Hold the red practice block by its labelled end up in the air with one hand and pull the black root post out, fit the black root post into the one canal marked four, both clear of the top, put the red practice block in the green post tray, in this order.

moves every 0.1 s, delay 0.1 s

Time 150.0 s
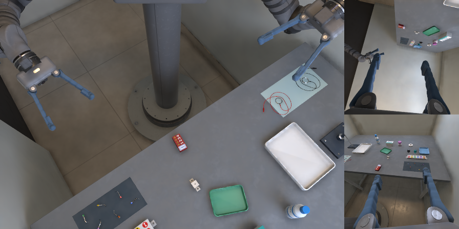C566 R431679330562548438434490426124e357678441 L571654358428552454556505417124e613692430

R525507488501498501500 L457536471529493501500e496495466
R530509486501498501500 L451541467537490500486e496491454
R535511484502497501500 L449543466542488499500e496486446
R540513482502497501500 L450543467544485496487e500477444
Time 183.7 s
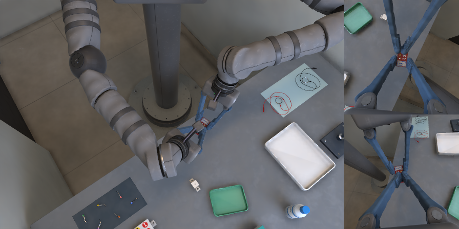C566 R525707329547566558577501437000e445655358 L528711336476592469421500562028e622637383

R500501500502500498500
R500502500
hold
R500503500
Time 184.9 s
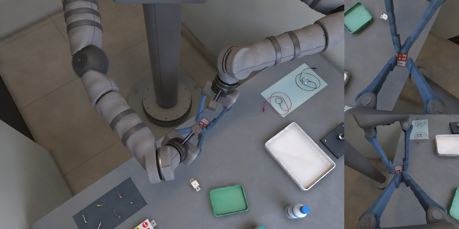C566 R525707329548564560577501437000e446655358 L528711336476592470421500562028e622637383

hold
hold
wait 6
R497492498
R493484496500502500513
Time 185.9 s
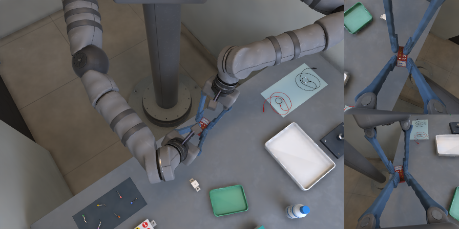C566 R525707329548564560577501437013e446655358 L528711336476592469421500562028e622637383

R484474494500507500500
R476469495500514500528e443515501 L500500499
R469469498500520500500 L502501492500498500500
R465471500500524500539 L506501482500495500500
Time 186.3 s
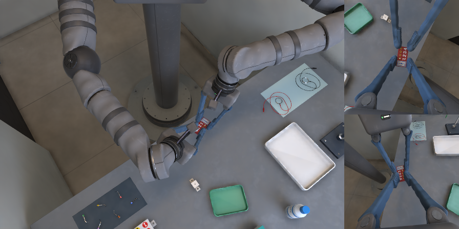C566 R521700328552565555572501431026e432658358 L528711336475592469421500562028e622637383

R462472502500526500500 L511502467500489500500
R461473503501526499500 L515502452500483500500
R460473504501525499500 L519503439500476500500
R460473504501522499500e447520527 L522504431499470500500
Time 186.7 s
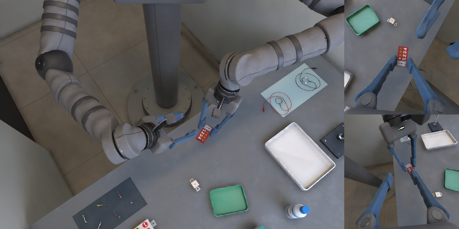C566 R511693328564565541554501416055e415665362 L531712328478592467416499555028e621637382

R464476504501516500500 L524506427499465500500
R470480504 L525508427499463499500
R481487503 L524512428499463499500
L523516432499466499500
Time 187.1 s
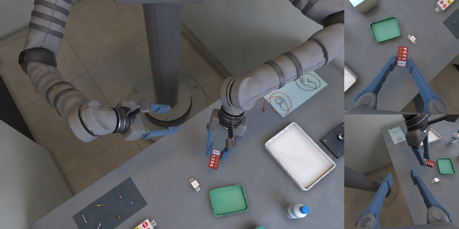C566 R499685329571565527535501406055e398669370 L538714303492592462402499519028e611639373

R496497501 L520519439499471499500
L517520449498477500500
L513519461499484500500
L510516472499489500500
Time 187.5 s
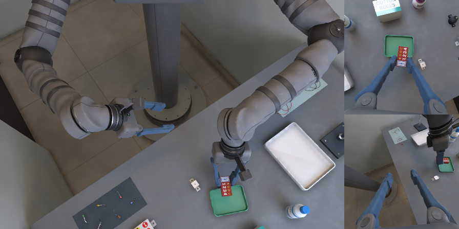C566 R497683330571565527535501406055e398669370 L544719285504592461401500489028e600643366

L506511482
hold
hold
hold
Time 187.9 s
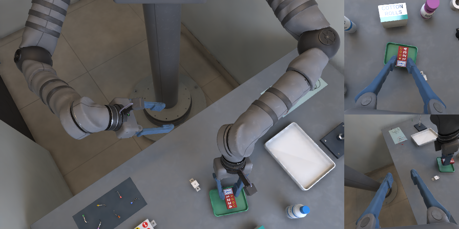C566 R497683330571565528535501406055e398669370 L546722279507592461402500482028e597644364

hold
L500504500
L501508500
L501513500
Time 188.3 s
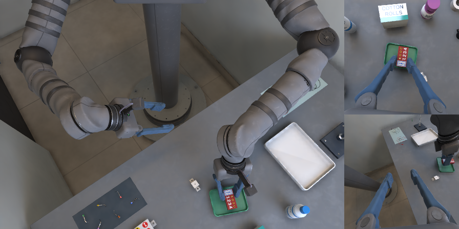C566 R497683330571565528535501406055e398669370 L546723279507592461402500482028e597644364

L501516499
L501515499
L500514499
L500511500
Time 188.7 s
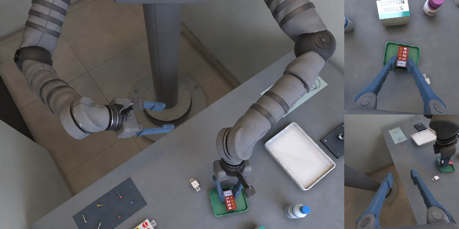C566 R497683330571565528535501406055e398669370 L546728279507592461402500482028e596647364

L500508500
hold
L500502500
hold
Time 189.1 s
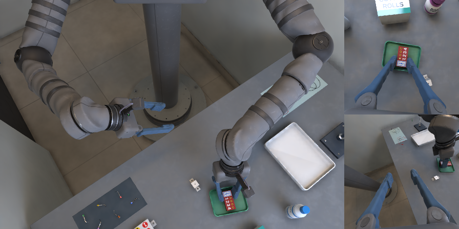C566 R497683330571565528535501406055e398669370 L546730279507592461402500482028e596648364

hold
L500500500500500500510
L500500500500500500509
hold
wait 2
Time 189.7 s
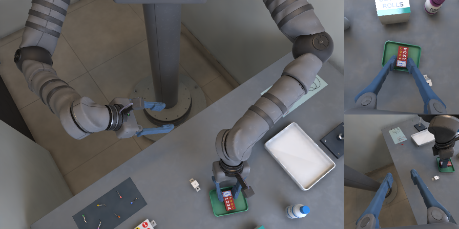C566 R497683330571565528535501406055e398669370 L546730279507592461402500482038e596648364

hold
L500499500
L500493500
L500484501
L500472503
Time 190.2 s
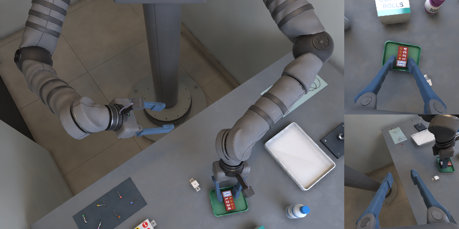C566 R497683330571565528535501406055e398669370 L546729279507592461402500482037e596647364

L498461507500500500514e511481501
L496453514e514477503
L495449520500500500524
L494452523
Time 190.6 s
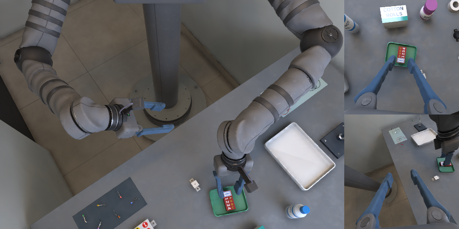C566 R497683330571565528535501406055e398669370 L546716282507592460402499482039e600641365

L494457523
L495465520
L497473516
L498484510
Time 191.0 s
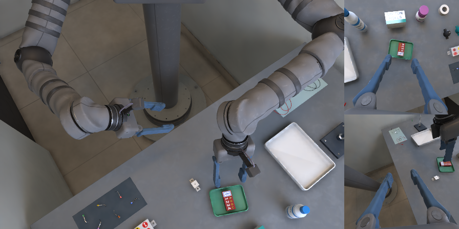C566 R497683330571565528535501406055e398669370 L544704289507592460402499482061e604634367

L498491505
hold
L500499501
hold
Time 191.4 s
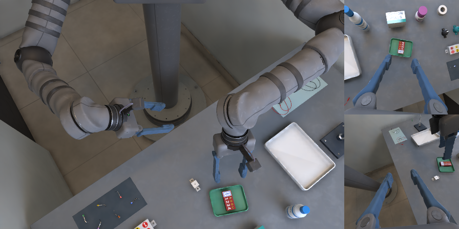C566 R497683330571565528535501406055e398669370 L544701290507592461402500482061e605633367

hold
hold
hold
hold
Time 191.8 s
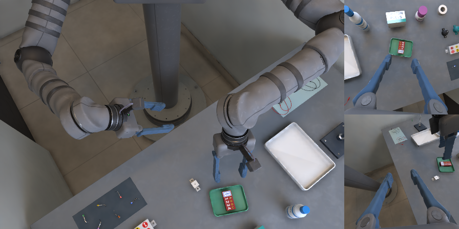C566 R497683330571565528535501406055e398669370 L544702290507592461402500482061e605633367

hold
hold
hold
hold
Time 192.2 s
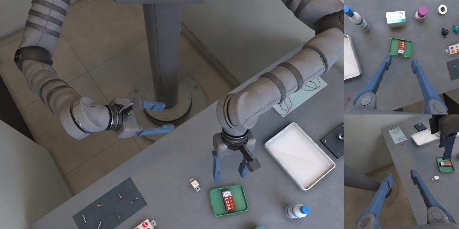C566 R497683330571565528535501406055e398669370 L544702290507592461402500482061e605633367

done
